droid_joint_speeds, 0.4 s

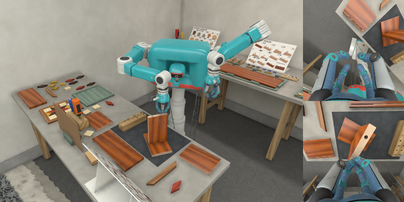R joints 90 23 -74 79 90 -89 -121, 469 -13 247, 2 0 -100, -97 -25 -2, 0, tips 0 -1 122, 7 0 124, 0 6 123, -7 0 124. L joints 134 68 -125 118 -56 65 24, 381 241 349, 1 -1 -100, 86 -51 1, 29, tips 0 21 123, 22 0 123, 0 -21 123, -21 0 123. Torso joints 541. Base. Camera 1494 235 967, -81 -25 -52, -28 96 -2

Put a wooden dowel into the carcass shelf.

[-0.02, 0.00, -0.01, 0.01, -0.02, 0.02, 0.00, 1.00, 0.000, -0.018, 0.013, 0.026, 0.000, 0.024, 0.000, 0.027, 0.020, -0.026, 0.000, 0.022, 0.00, 0.00, 0.00, 0.00, 0.00, 0.00, 0.00, 0.76, 0.000, 0.000, 0.000, 0.000, 0.000, 0.000, 0.000, 0.000, 0.000, 0.000, 0.000, 0.000, 0.000, 0.000, 0.000, 0.000]
